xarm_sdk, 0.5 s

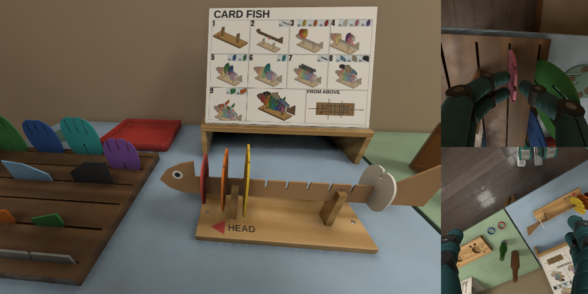R 316 -196 485, 0 0 -100, 0 100 0, 126, tips 0 -75 146, 12 74 147, -12 74 147. L 181 778 72, 13 7 -99, 88 45 15, 10, tips 0 14 145, 12 -13 146, -12 -13 147. Base. Head 32 32. Camera 184 47 283, 72 44 -53, 52 -85 0
right.set_servo_cartesian([316.2, -195.9, 484.7, -179.9, 0.2, 179.9])
right.set_gripper_position(850)
right.move_thumb(0.0, -74.9, 145.6)
right.move_index(11.5, 73.6, 146.7)
right.move_middle(-11.5, 73.6, 146.7)
left.set_servo_cartesian([181.2, 777.6, 71.9, 171.3, 0.0, 117.1])
left.set_gripper_position(66)
left.move_thumb(0.0, 14.1, 145.4)
left.move_index(11.5, -13.1, 146.3)
left.move_middle(-11.5, -12.7, 146.6)
base.move(0.0, 0.0, 0.0)
head.move(31.6, 32.1)

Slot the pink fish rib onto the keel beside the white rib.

right.set_servo_cartesian([316.5, -195.9, 484.5, -179.9, 0.2, 179.9])
left.set_servo_cartesian([181.1, 777.6, 71.0, 171.3, -0.1, 117.1])
left.set_gripper_position(2)
left.move_thumb(0.0, 7.2, 145.4)
left.move_index(11.5, -6.3, 146.4)
left.move_middle(-11.5, -6.1, 146.7)
base.move(-0.2, 0.2, 0.0)
head.move(31.5, 32.0)
